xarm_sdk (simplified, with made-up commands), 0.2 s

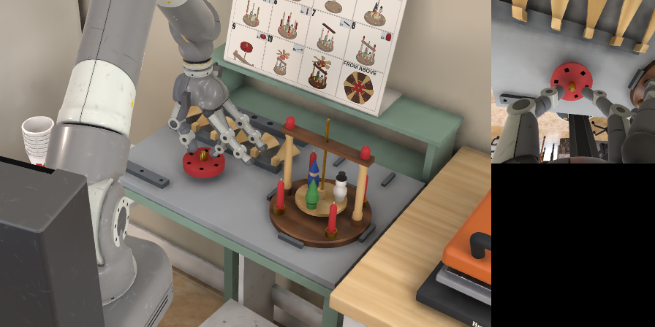R 656 73 91, -6 -7 -100, -9 -99 8, 30, tips 0 -28 176, 30 124 157, 0 26 178, -30 122 159. Camera -658 -502 1095, 76 28 -59, 35 -94 2
arm.set_servo_cartesian([656.3, 72.6, 91.2, 175.5, 3.1, -5.5])
arm.set_gripper_position(168)
arm.move_thumb(0.0, -27.8, 175.8)
arm.move_index(30.3, 124.4, 157.0)
arm.move_middle(0.0, 25.6, 178.1)
arm.move_ring(-30.3, 122.3, 159.2)

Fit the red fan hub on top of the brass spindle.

arm.set_servo_cartesian([656.4, 72.6, 80.2, 175.5, 3.1, -5.4])
arm.set_gripper_position(122)
arm.move_thumb(0.0, -22.8, 175.8)
arm.move_index(30.3, 123.9, 157.8)
arm.move_middle(0.0, 20.6, 178.1)
arm.move_ring(-30.3, 125.1, 156.6)
